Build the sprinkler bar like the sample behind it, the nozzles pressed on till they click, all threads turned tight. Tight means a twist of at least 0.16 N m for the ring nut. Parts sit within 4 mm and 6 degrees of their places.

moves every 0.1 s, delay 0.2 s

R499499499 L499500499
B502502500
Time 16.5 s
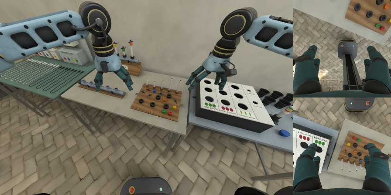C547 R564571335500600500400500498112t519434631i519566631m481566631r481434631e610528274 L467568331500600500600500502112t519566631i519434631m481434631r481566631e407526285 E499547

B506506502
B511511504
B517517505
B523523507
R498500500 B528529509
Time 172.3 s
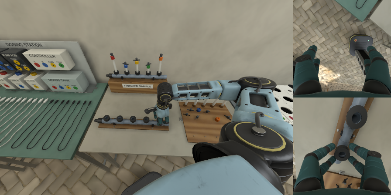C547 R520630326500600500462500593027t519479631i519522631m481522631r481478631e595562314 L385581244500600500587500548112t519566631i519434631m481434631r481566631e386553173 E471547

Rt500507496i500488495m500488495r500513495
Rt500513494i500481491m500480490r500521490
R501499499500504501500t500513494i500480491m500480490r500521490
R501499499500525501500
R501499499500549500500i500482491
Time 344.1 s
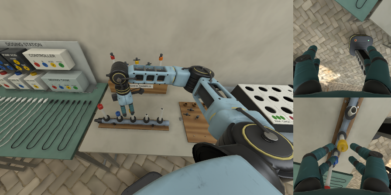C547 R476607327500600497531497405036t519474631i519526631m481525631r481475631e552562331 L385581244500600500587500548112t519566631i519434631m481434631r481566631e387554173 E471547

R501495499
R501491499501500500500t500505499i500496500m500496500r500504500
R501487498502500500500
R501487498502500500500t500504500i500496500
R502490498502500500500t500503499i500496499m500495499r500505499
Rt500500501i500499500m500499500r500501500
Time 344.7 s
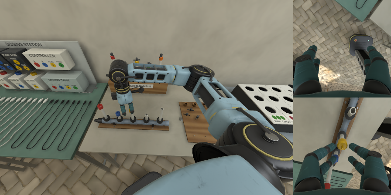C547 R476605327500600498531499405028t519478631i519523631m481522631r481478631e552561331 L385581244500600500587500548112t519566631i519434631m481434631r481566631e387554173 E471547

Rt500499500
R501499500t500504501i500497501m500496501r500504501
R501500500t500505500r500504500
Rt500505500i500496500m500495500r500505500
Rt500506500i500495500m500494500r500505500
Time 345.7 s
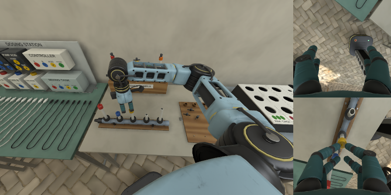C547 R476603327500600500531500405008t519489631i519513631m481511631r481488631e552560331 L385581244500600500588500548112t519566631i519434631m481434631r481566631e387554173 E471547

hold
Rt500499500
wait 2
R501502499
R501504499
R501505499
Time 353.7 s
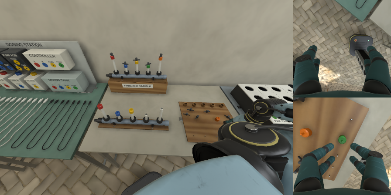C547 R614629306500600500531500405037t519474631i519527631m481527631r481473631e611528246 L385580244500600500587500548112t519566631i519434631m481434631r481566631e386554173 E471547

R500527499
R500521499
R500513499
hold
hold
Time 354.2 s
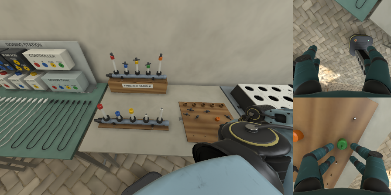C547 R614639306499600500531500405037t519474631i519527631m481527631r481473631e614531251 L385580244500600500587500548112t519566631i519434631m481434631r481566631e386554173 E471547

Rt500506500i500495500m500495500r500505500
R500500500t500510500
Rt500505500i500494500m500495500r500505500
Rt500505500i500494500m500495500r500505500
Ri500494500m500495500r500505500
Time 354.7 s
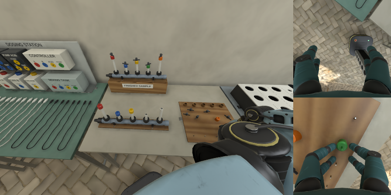C547 R614641306500600500531500405026t519480631i519523631m481523631r481477631e614531252 L385580244500600500587500548112t519566631i519434631m481434631r481566631e386554173 E471547

Rt500505499i500492498m500492498r500508498
Rt500514494i500478490m500479491r500521491
Rt500520490i500470484m500472485r500528485
Rt500516493i500475488m500483491r500517491
Rt500512495i500480491m500494497r500505497
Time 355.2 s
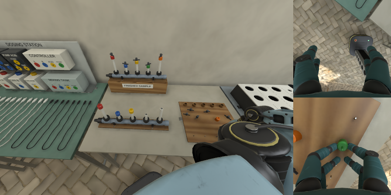C547 R614640306500600500531500405020t519483631i519519631m481512629r481488629e614531252 L385580244500600500587500548112t519566631i519434631m481434631r481566631e386554173 E471547

Rt500510497i500482493m500497499r500503499
Rt500509497i500483493m500498499r500502499
Ri500484494
Rt500509497i500485495m500499500r500501500
Rt500508497i500486495m500499500
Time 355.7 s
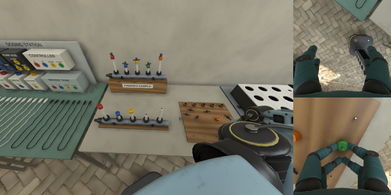C547 R614640306500600500531500405019t519483630i519519631m481506626r481493626e614531252 L385580244500600500587500548112t519566631i519434631m481434631r481566631e386554173 E471547

R500499500t500511496i500482493m500496498r500504498
R500493500t500519492i500470485m500484491r500516491
R498484500t500524488i500463478m500477485r500523485e497496490
R489469504t500524487i500463477m500478485e494491485
R476457509t500526487i500461476m500476484r500524484
R459454516
R445456522i500460475
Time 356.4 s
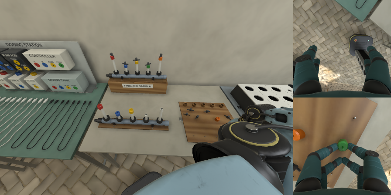C547 R613636306500600500531500405018t519485630i519519631m481505626r481495626e613530249 L385581244500600500587500548112t519566631i519434631m481434631r481566631e386554173 E471547

R436462527
R431466530e505500528
R429468530e508508535
R428468529e509513542
R427468526e508517549
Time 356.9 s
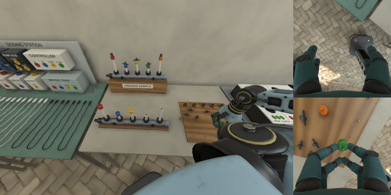C547 R596621314500600500531500405018t519485630i519519631m481505626r481495626e612526252 L385581244500600500588500548112t519566631i519434631m481434631r481566631e386554173 E471547

R426468523e506521555
R425468519e502525561
R423468514e496533569
R422469509e488542576
R421470504
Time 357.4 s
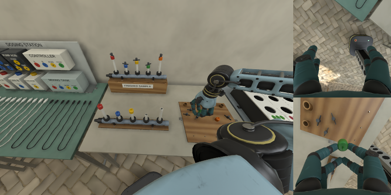C547 R565607325501600500531499405018t519485630i519519631m481505626r481495626e615532272 L385581244500600500588500548112t519566631i519434631m481434631r481566631e386554173 E471547

R420472500
R419474498
R418479495e427563581
R417486494e421540569
R417498493e422517555
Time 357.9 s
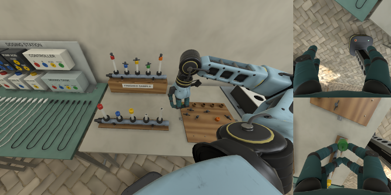C547 R534596328501600500531499405018t519485630i519519631m481505626r481495626e605553304 L385581244500600500588500548112t519566631i519434631m481434631r481566631e386554173 E471547

R421511493e429499542
R436527495e445499527
R453539497e462506515
R472541499
R486535500
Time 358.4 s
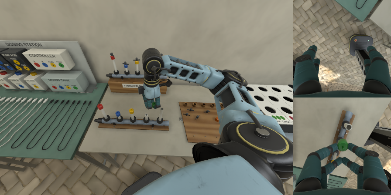C547 R506595326500600499531499405018t519485630i519519631m481505626r481495626e577563325 L385581244500600500587500548112t519566631i519434631m481434631r481566631e387554173 E471547

R495523500
hold
hold
hold
hold
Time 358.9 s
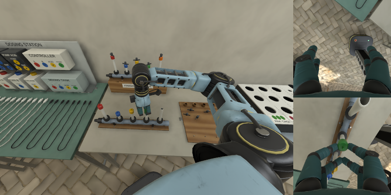C547 R496608326500600500531500405018t519485630i519519631m481505626r481495626e571566327 L385581244500600500588500548112t519566631i519434631m481434631r481566631e386554173 E471547

R501500499
Rt500524488
hold
hold
R502499499
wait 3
R501500499
R501502499499500499500
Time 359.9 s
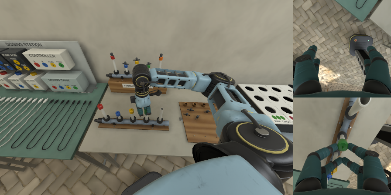C547 R496609326500600500531500405018t519485630i519518631m481505626r481495626e572566327 L385581244500600500587500548112t519566631i519434631m481434631r481566631e386554173 E471547

R500505499498500499500
R499506500498500498500
R499507500498500499500
R500507500
R501507500
R501506499
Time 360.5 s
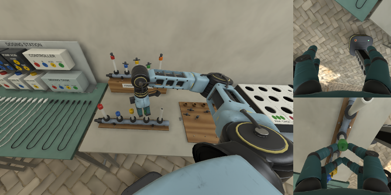C547 R495611326501600498531497405018t519485630i519518631m481505626r481495626e571567327 L385581244500600500587500548112t519566631i519434631m481434631r481566631e387554173 E471547

R501506499
R501506499
R501506500
R501506500
R501506500
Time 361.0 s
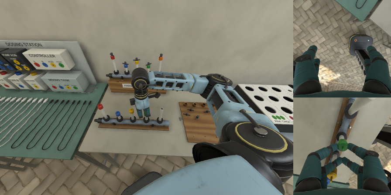C547 R495613326501600497531497405018t519485630i519518631m481505626r481495626e571568327 L385581244500600500587500548112t519566631i519434631m481434631r481566631e386554173 E471547

R501506499
R501507499t500524489i500460474
R501508499
hold
R501499500
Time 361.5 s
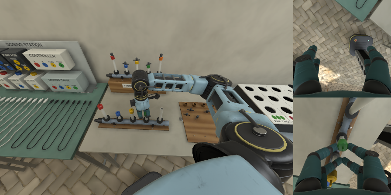C547 R495615326501600497531497405017t519485630i519518631m481505626r481495626e571569327 L385581244500600500587500548112t519566631i519434631m481434631r481566631e386554173 E471547

hold
hold
hold
Rt500526487i500461475
hold
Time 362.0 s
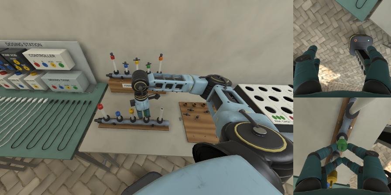C547 R495616326502600497531497405018t519484630i519517630m481505626r481495626e571569326 L385581244500600500587500548112t519566631i519434631m481434631r481566631e386554173 E471547

hold
Rt500520492i500469484m500482489r500518489
Rt500507498i500489496m500494497r500507497
Rt500499500i500501500m500501500r500499500
Rt500497500i500503500m500503500r500497500
Rt500495500i500504500m500504500r500495500
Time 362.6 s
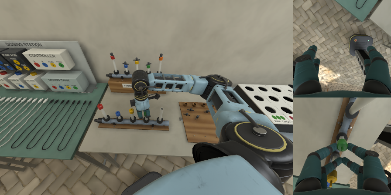C547 R495615326501600497531497405019t519483631i519518630m481505626r481494626e571569326 L385581244500600500587500548112t519566631i519434631m481434631r481566631e386554173 E471547

Rt500492500i500508500m500513503r500487503
Rt500494500i500506500m500514503r500486503
Rt500497500i500503500m500513503r500488503
Rm500508502r500492502
Rm500505501
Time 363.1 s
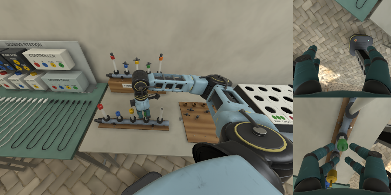C547 R495615326501600497531497405033t519476631i519524631m481514628r481486628e571569326 L385581244500600500587500548112t519566631i519434631m481434631r481566631e386554173 E471547

Rm500503501r500497501
hold
hold
R502495499501500500500
R503490498t500505500i500496500m500496500r500504500
R503487498502500501500
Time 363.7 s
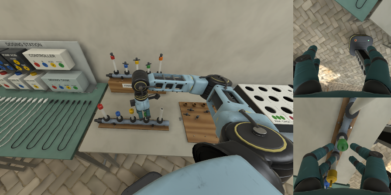C547 R495615326501600497531497405036t519474631i519526631m481525631r481475631e571569326 L385581244500600500587500548112t519566631i519434631m481434631r481566631e386554173 E471547

R503486498502500501500i500496500
R502490499502500501500t500502499i500497499m500496499r500504499
Rt500506498i500492498m500491497r500509497
Rt500500501i500499500m500500501r500500501
Rt500503501i500498501m500497501r500502501
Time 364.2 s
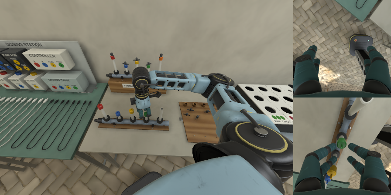C547 R496611325501600499531499405027t519479631i519522630m481521631r481479631e572567326 L385581244500600500587500548112t519566631i519434631m481434631r481566631e386554173 E471547

Rt500503501i500499501m500498501r500502501
Rt500505500i500497501m500496500r500504500
Rt500505500i500496501m500495500r500504500
Rt500505500i500496500m500496500r500504500
Rt500504500i500495500m500496500r500504500
Ri500495500m500497500
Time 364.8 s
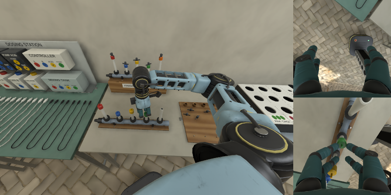C547 R496611326500600500531500405016t519485631i519517631m481515631r481485631e572567326 L385581244500600500588500548112t519566631i519434631m481434631r481566631e386554173 E471547

Rt500503499i500496499m500496499r500503499
Rt500506498i500492497m500492497r500508497
Rt500499500i500499500m500500501r500501500
Rt500498501m500502501r500499501
Ri500500501
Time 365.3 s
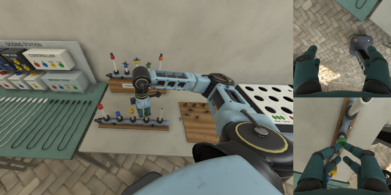C547 R496611326500600500531500405003t519492630i519510630m481508630r481491630e572567326 L385581244500600500587500548112t519566631i519434631m481434631r481566631e386554173 E471547

hold
hold
R501501499
R501503499
R501505499
R501506499
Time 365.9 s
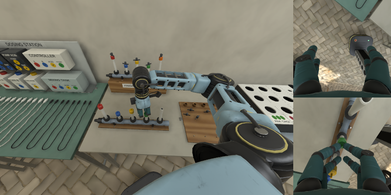C547 R496611326500600500531500405005t519490631i519510631m481510631r481490631e572567326 L385581244500600500587500548112t519566631i519434631m481434631r481566631e386554173 E471547

R501508499
R501510500
R501511500
R502512500t500501500
hold
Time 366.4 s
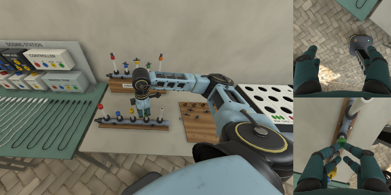C547 R496612326501600501531500405005t519490631i519510631m481510631r481490631e571568327 L385581244500600500587500548112t519566631i519434631m481434631r481566631e386554173 E471547

hold
hold
hold
hold
R501503499t499501500
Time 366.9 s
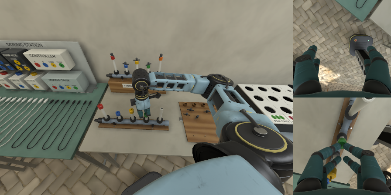C547 R496613326501600501531500405005t519490631i519510631m481510631r481490631e571568327 L385581244500600500587500548112t519566631i519434631m481434631r481566631e386554174 E471547

R501498499t499494500i500506500m500507500r500493500
Rt499491500i500509500m500508500r500492500
R501497499t500490501i500510501r500493500
Rt500493500i500505500
Rt501499500i500501500
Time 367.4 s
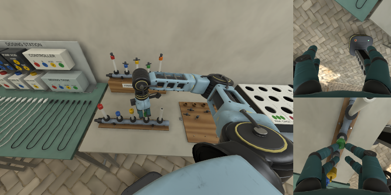C547 R496613326501600500531500405013t518485631i519514631m481515631r481486631e571568326 L385581244500600500587500548112t519566631i519434631m481434631r481566631e386554173 E471547

Rt501502500i500499500
R501500500
hold
hold
hold
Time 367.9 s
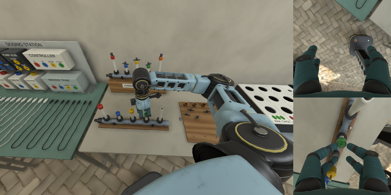C547 R496612325500600500531500405021t519482631i519518631m481518631r481482631e572568326 L385581244500600500587500548112t519566631i519434631m481434631r481566631e386554173 E471547

hold
R501493499t500494500i500506500m500506500r500494500
R502484500t500492500i500508500m500509500r500491500
R510466500
R522454501
R542455502i500502500
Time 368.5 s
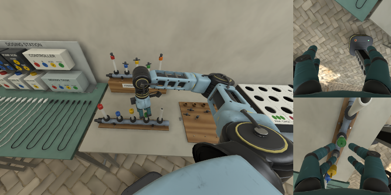C547 R496611325500600500531500405029t519477631i519522631m481522631r481478631e572567326 L385581244500600500587500548112t519566631i519434631m481434631r481566631e386554173 E471547

R560467503
R574483504
R581498504
R583508504
R583515504
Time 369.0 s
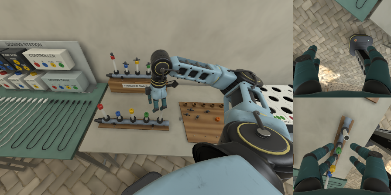C547 R515596327499600500530500405036t519474631i519526631m481527631r481473631e587560321 L385581244500600500587500548112t519566631i519434631m481434631r481566631e387554173 E471547

R582519503
R581521503e542468422
R581522504
R581522504
R581523504
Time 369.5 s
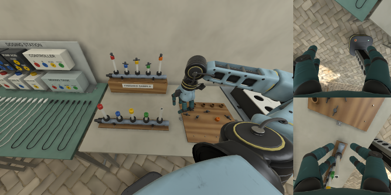C547 R547603329500600500531500405036t519474631i519526631m481527631r481473631e611548293 L385581244500600500587500548112t519566631i519434631m481434631r481566631e386554173 E471547

R581522504
R581523503e503487456
R581522503501499499500e501492465
R581523503e500496474
R579525504e500499484
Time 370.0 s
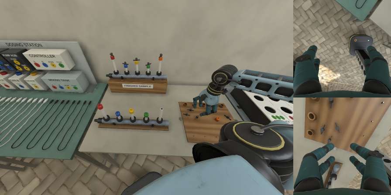C547 R579612331499600499531500405036t519474631i519526631m481527631r481473631e617539269 L385581244500600500587500548112t519566631i519434631m481434631r481566631e386554173 E471547

R571529503e501503492
R560532503
R543531502
R526528501
R512518501
